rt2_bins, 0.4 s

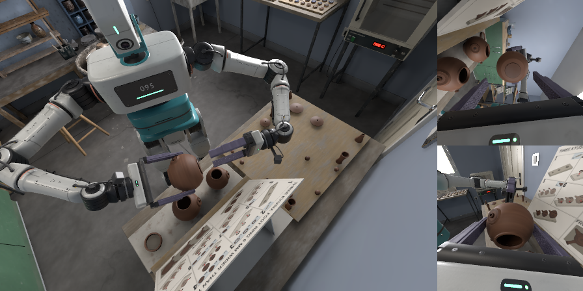R 446 20 247, -6 94 -35, 96 -3 -26, 124. L 437 131 243, -4 -100 -6, 24 -7 97, 128. Base. Camera 766 70 836, -53 13 -84, 37 93 -9

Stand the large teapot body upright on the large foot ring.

0 149 92 145 71 133 123 28 118 151 141 174 121 99 80 128 128 128
